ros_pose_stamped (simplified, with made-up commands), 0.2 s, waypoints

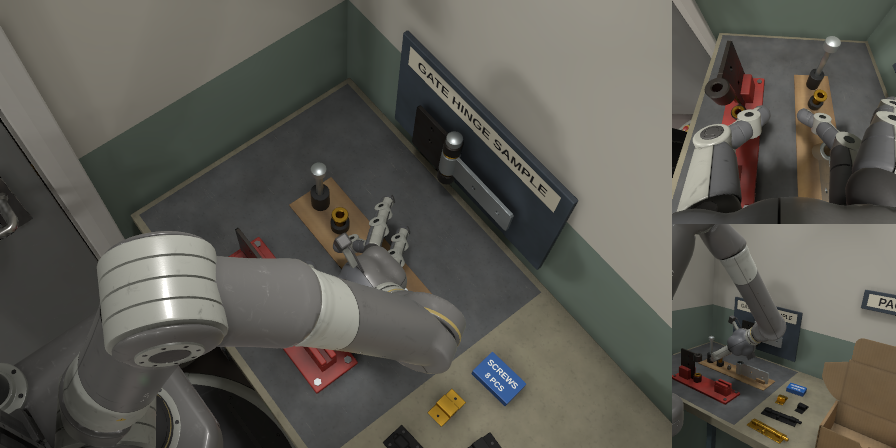R 436 37 99, 4 77 -63, 100 -4 1, 36, tips 0 -31 176, 30 122 159, 0 28 178, -30 125 157. Camera 157 -364 1227, 26 35 -90, 79 -61 -1
pose: {position: {x: 0.4359, y: 0.0371, z: 0.0987}, orientation: {x: -0.648, y: -0.629, z: -0.312, w: 0.293}}
gripper: {position: 0.0363}
thumb: {thumb_x: 0.0000, thumb_y: -0.0312, thumb_z: 0.1760}
index: {index_x: 0.0303, index_y: 0.1224, index_z: 0.1591}
middle: {middle_x: 0.0000, middle_y: 0.0285, middle_z: 0.1784}
ring: {ring_x: -0.0303, ring_y: 0.1247, ring_z: 0.1571}

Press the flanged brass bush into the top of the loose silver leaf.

pose: {position: {x: 0.4782, y: 0.0478, z: 0.1020}, orientation: {x: -0.642, y: -0.621, z: -0.332, w: 0.303}}
gripper: {position: 0.0365}
thumb: {thumb_x: 0.0000, thumb_y: -0.0313, thumb_z: 0.1760}
index: {index_x: 0.0303, index_y: 0.1249, index_z: 0.1567}
middle: {middle_x: 0.0000, middle_y: 0.0286, middle_z: 0.1784}
ring: {ring_x: -0.0303, ring_y: 0.1240, ring_z: 0.1575}
